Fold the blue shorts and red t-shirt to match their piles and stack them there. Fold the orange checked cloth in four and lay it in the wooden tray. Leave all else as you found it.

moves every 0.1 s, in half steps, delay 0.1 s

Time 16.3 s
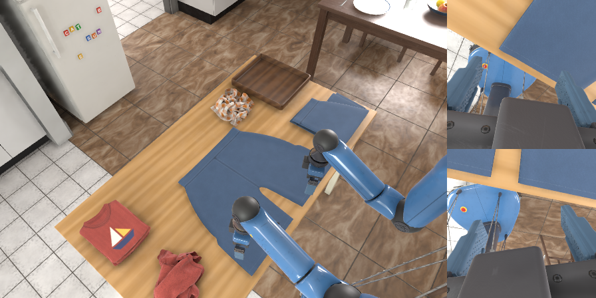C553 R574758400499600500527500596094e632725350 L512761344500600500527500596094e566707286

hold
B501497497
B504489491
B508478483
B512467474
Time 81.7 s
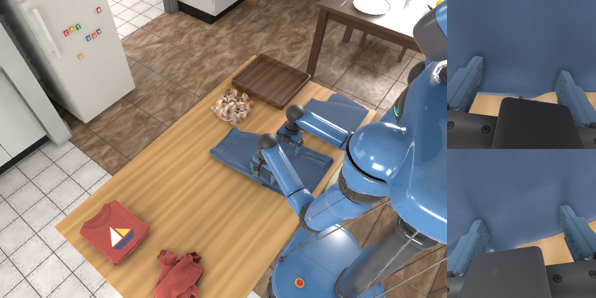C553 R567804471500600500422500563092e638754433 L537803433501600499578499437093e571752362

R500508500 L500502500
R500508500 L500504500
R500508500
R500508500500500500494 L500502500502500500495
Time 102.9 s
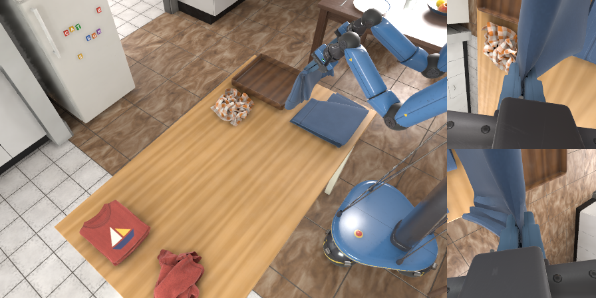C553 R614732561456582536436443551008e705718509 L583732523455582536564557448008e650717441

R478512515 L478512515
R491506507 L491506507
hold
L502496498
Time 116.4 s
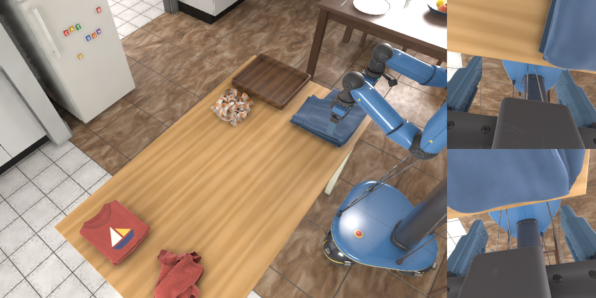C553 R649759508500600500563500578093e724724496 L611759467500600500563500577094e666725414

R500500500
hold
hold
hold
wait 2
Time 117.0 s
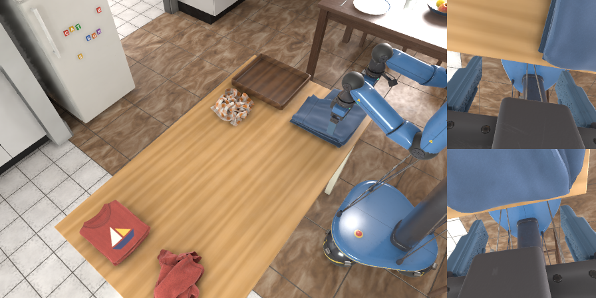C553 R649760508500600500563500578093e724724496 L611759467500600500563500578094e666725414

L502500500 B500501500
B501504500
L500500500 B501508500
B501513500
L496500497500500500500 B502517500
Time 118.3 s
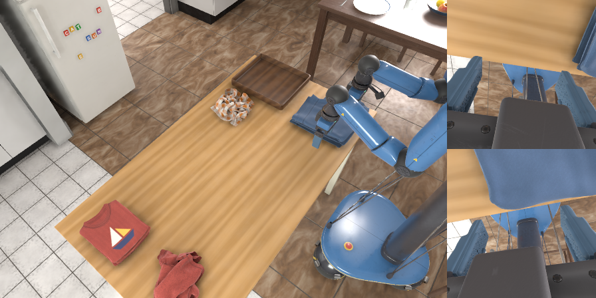C553 R630760489500600500563500577093e705724477 L592759449500600500563500577094e646725395

B506549499
B506552499
B506555499
B506557499
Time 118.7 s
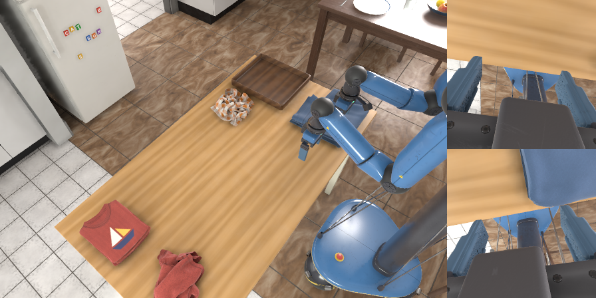C553 R614760474500600500563500577093e689724461 L576759433500600500564500577094e630725379

B507558498
B507560498
B507562499
B507563499
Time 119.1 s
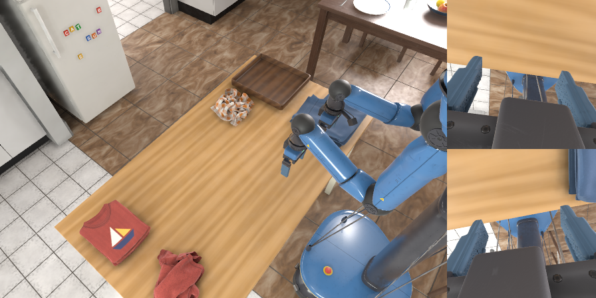C553 R596759455500600500564500577093e671724443 L558759415500600500564500577094e612725361

B507563499
B507563499
B507563499
B507564498
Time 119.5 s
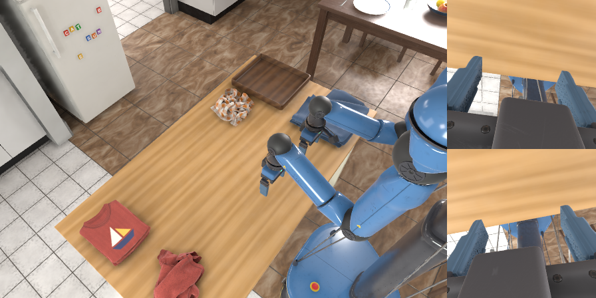C553 R575760435500600500564500577093e651724423 L537760395500600500564500577094e591725341

B508564498
B508563499
B507562499
B506560499
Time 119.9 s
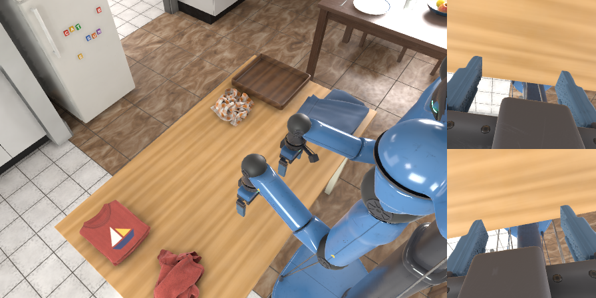C553 R555760416500600500564500576093e630724403 L517759376500600500565500576094e570725322

B507559499
B507557499
B506555499
B506552499
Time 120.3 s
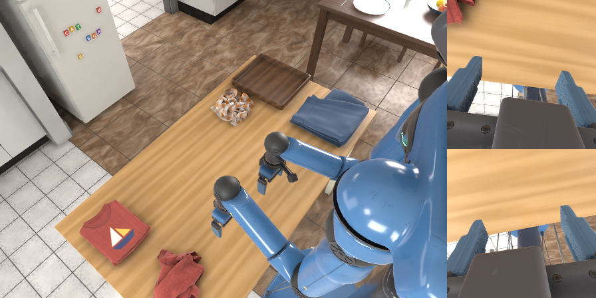C553 R536759397500600500565500576093e611724384 L497759358500600500565500576094e550725303

B506550499
B505547499
B505544499
B505541499
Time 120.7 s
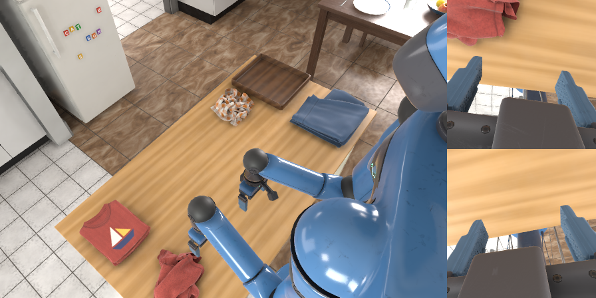C553 R519760382501600500565500576093e595724368 L481760342500600500565500576094e534725288

B504537499
B504534499
B504530499
B503526500
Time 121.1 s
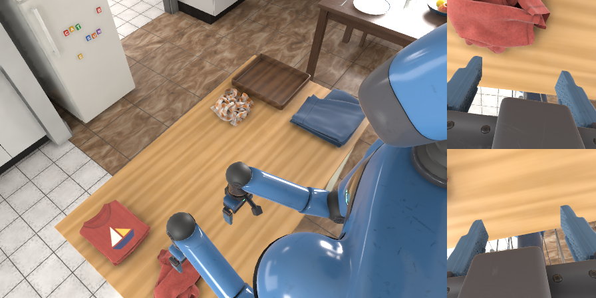C553 R507760370500600500565500576093e582724357 L468760331500600500565500576094e521725276

B502522500
B502518499
B502514499
B501509500
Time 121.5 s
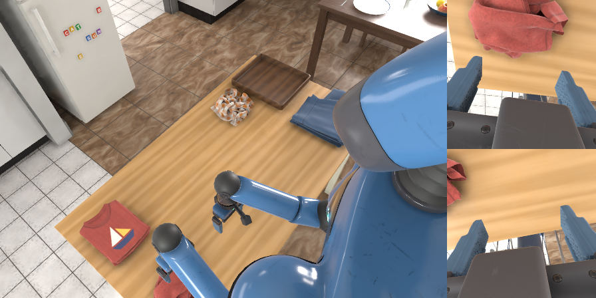C553 R499760363501600500565499576093e575724350 L461760324500600500566500576094e514725269

B500505500
hold
hold
hold
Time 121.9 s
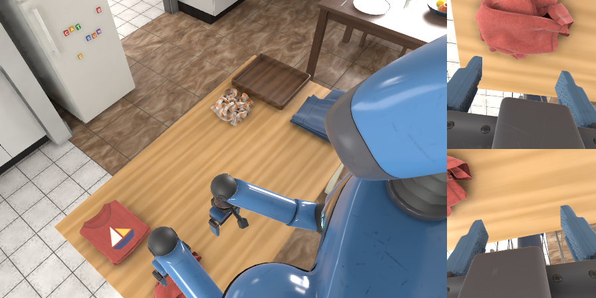C553 R498760361500600500565500576093e573724348 L459760322500600500566500576094e512725267

L500500500
hold
hold
hold
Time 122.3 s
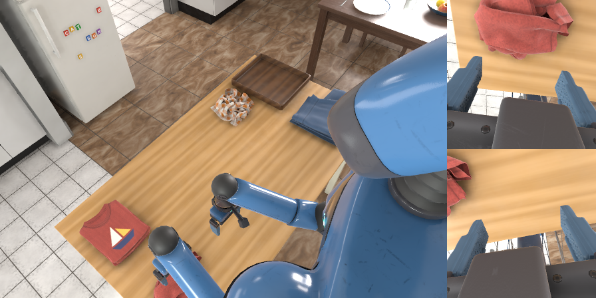C553 R498760362500600500565500576093e573724348 L459760322500600500566500576094e512725267

hold
hold
R500500500498494502500 L495500505
R496500499495486505500 L488500512
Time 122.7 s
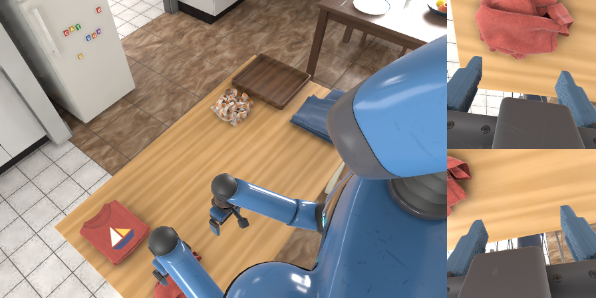C553 R498760361500600500565500576093e573724348 L459760322500600500566500576094e512725267

R494502499493478507500 L481500520500502500500
R492502499491472509500 L476502525
R490504499490470511500 L476504527500502500500
R490506499492470511500 L476506525500504500500
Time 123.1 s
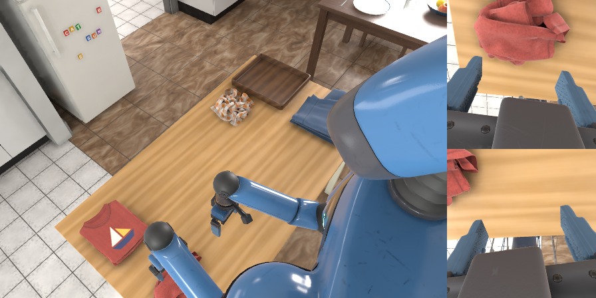C553 R497760361496600494552507585093e574724348 L455760326500600500566500575094e508724271

R488508496492468511500 L479508523
R487508494492468511500 L479508521
R487508494494470513500 L479508521500502500500
R487510494494470513500 L481510521
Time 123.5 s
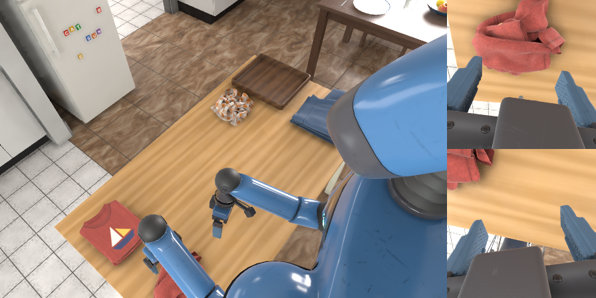C553 R494762361489599486529516594093e575724348 L450762332500600500568500574094e504723276

R485512494494470513500 L483512522
R483512493494470513500 L483512522500502502500
R483514493496470516500 L483512520
R483514492496470516500 L483514518
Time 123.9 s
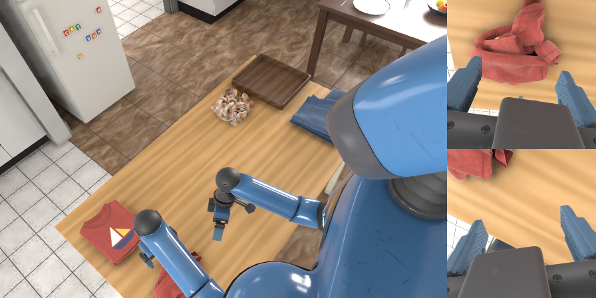C553 R490764359483596479504522597093e575724349 L446764337500600499569500573094e500722280

R483514492498472516500 L485514518502502500500
R481516491498472516500 L488514516
R481518491498472516500 L488516514
R481516491497472518500 L488516516
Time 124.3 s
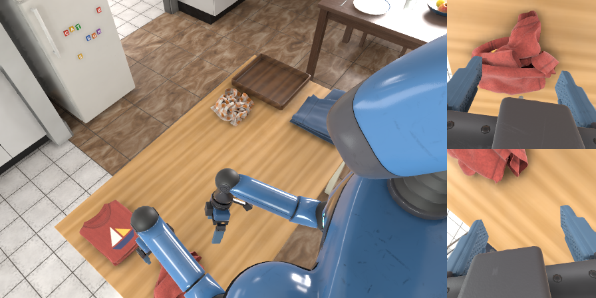C553 R486768357477593472479523595093e575724349 L443768341500600500569500572094e497720283

R479518491499470518500 L490518517
R479520491499472518500 L492520515
R477524489499472518500 L492522513
R476530486501472518500 L492524513
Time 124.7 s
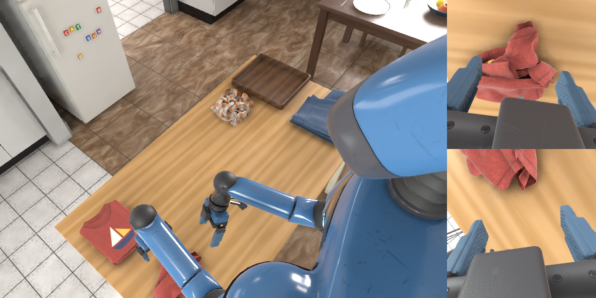C553 R482772355472590465455520587093e573724350 L440772344500600500569500572094e495719286

R472534484501472518500 L492530513
R472538484501474520500 L492532513
R470540486503474521500 L494534511
R470540484503474519500 L497534510
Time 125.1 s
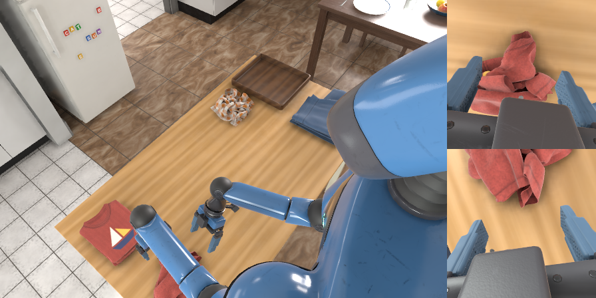C553 R475780352468585460435511575093e570723351 L438779347500600500569500572094e493718289

R478534487502480516500 L497528508
R483524492502486512500 L497520506
R493512495501492506500 L500510502
hold
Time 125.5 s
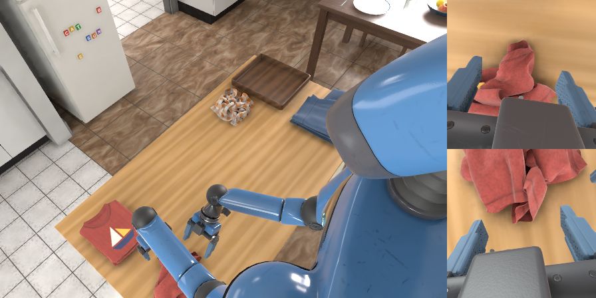C553 R470788349464582456423501564093e565722352 L437785349500600500569500572094e491717290

hold
hold
hold
R500506500 L500508498
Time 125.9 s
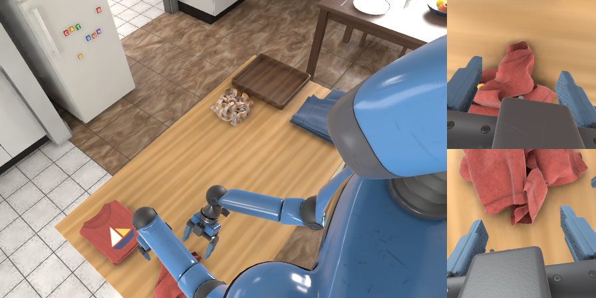C553 R470788349464582455422500563093e565722352 L438786349500600500569500572094e491717290

R498512500 L500516498
R498518498 L500524498
R499522496 L500530498
R501526496 L503532496
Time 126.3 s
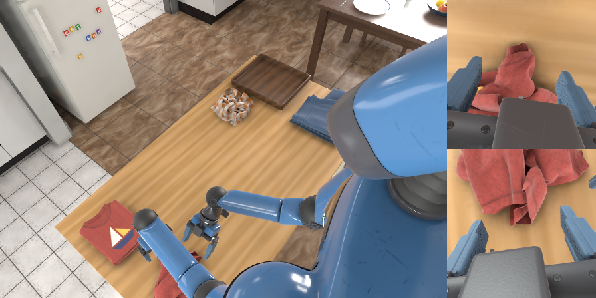C553 R469791349464582455422500563093e564722352 L438789349500600500569500572094e491717291

R500526498 L503532496
R500526498 L501534496
R500524498 L501534496500500500500
R498524498 L501532496
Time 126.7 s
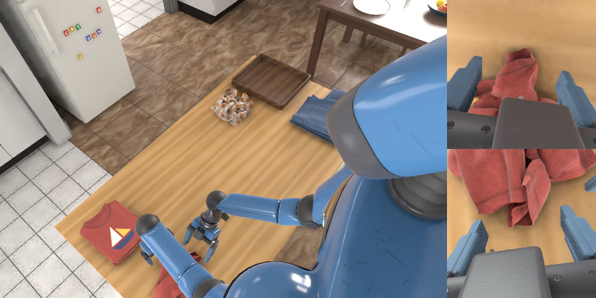C553 R469797348464582455422500563093e562721352 L438797348500600500569500572094e490716291

R498524498 L503530496
R500520498 L503526496
R500514498 L502518498
R500506500 L500508500
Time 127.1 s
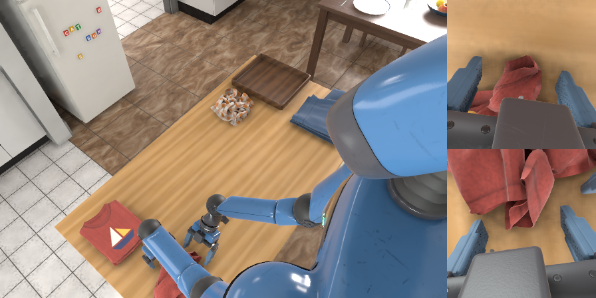C553 R469802348464582455422500563093e560721353 L438804347500600500569500572094e489715293

L500502500
hold
R500500500
hold
R500502500 L500500500
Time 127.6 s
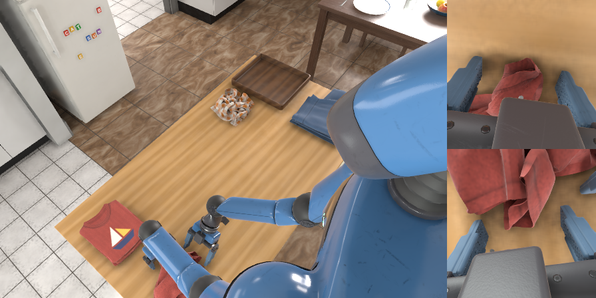C553 R469803348464582455422500563093e559721353 L438805347500600500569500572094e488715293

R500504500500500500492 L500502500500500500491
hold
hold
hold
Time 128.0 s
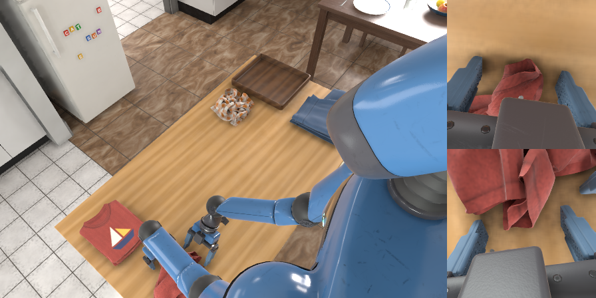C553 R469804348464582455422500563093e559720353 L438805347500600500569500572094e488715293

hold
R500502500 L500500500
R500504500500500500490 L500502500500500500490
hold
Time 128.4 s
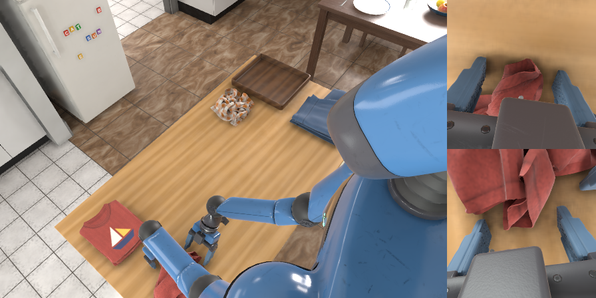C553 R469804348464582455422500563078e559720353 L438805347500600500569500572078e488715293

R502506498500500498491 L500502500500500500491
hold
R503506496500500500490 L500500500500500500491
hold
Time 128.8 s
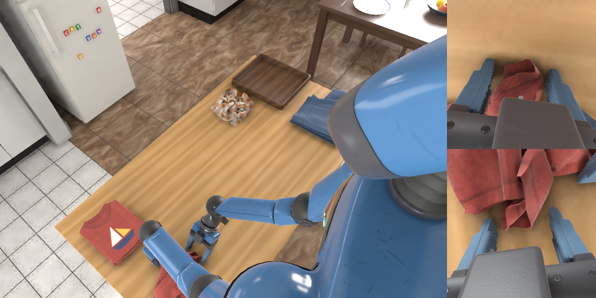C553 R469804348464582456422500563061e559720353 L438806347500600500570500572059e488715293

R502506498500500500490 L500502498500500500490
hold
L500504500
hold
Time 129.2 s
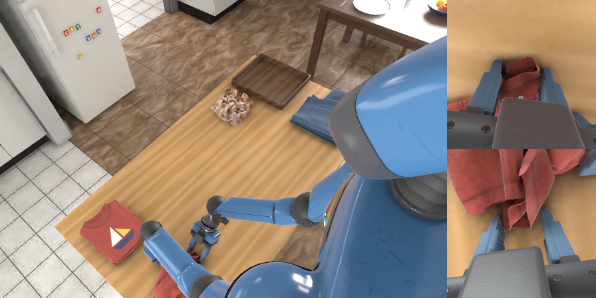C553 R469804348464582455422500563048e559720353 L438806347500600500569500572047e488715293

R500506498500500498490 L500506500498500500490
L498504500
L498504500500500500500
L498502500
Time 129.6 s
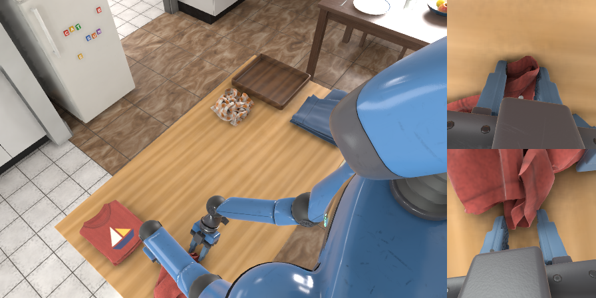C553 R469804348464582456422500563038e558720353 L439806347500600500570500572037e488715294

R500508498
hold
R500506498
L498504500
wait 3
L498502500
hold
hold
L498504500
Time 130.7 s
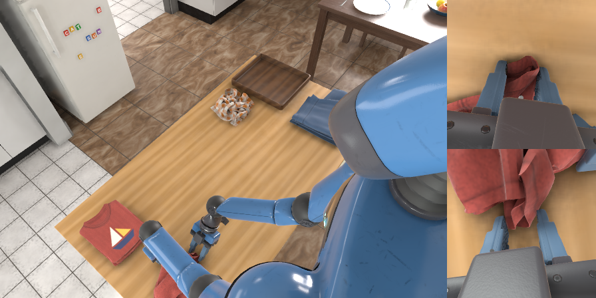C553 R469804348464582456422500563038e559720353 L439806347500600500570500572037e488715293

hold
hold
L498502500
R500508498
L498504500
R500506498
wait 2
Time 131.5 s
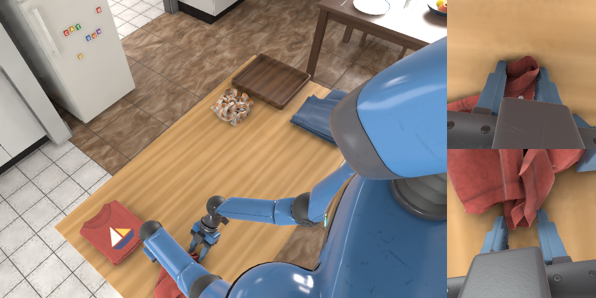C553 R469804348464582456422500563038e558720353 L439806347500600500570500572037e488715294

L498502500
hold
hold
L498504500
hold
hold
R500508498 L498502500
hold
R500506498
L498504500
hold
hold
hold
L498502500
R500508498
hold
R500506498 L498504500
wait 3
L498502500
hold
R500508498
L498504500
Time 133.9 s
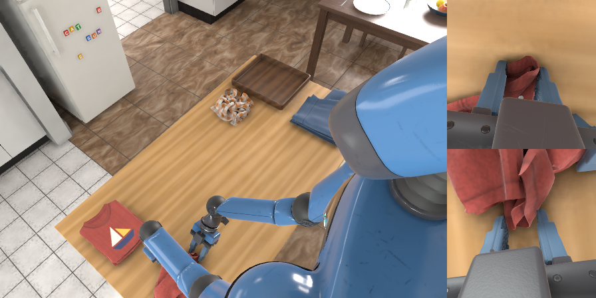C553 R469804348464582456422500563038e559720353 L439806347500600500570500572037e488715293

R500506498
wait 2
R500506498500500500490 L498502500500500500490
hold
R500508498
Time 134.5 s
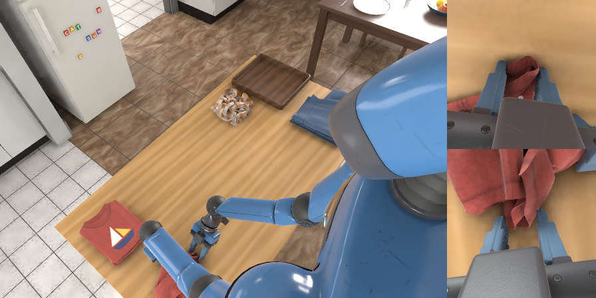C553 R469804348464582456422500563038e559720353 L438806347500600500570500572037e488715293

L498504502
R500506498
hold
R500506498500500500490 L498502502500500500490
